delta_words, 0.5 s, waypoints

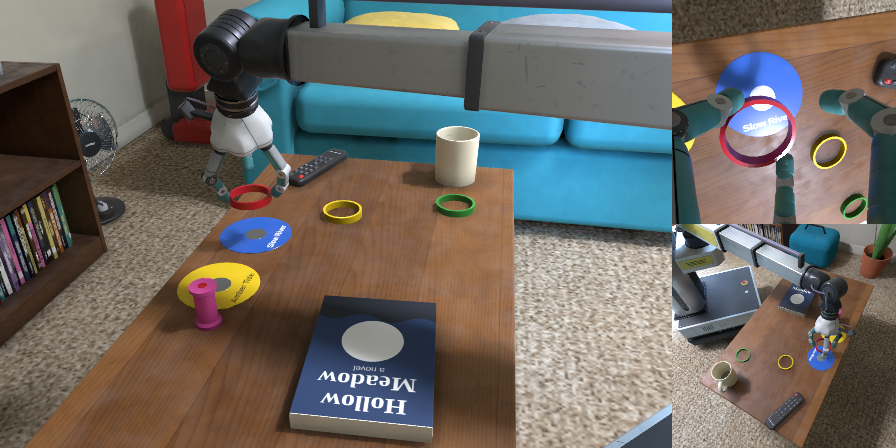R -152 400 866, -4 94 34, 79 -18 58, 72, tips 0 -45 147, 36 20 147, -39 24 147. Camera 497, -2 49 87, 100 3 0

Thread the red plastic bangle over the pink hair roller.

R left 23 near 114 ccw 7 close 2t500501500i500500500m502497500
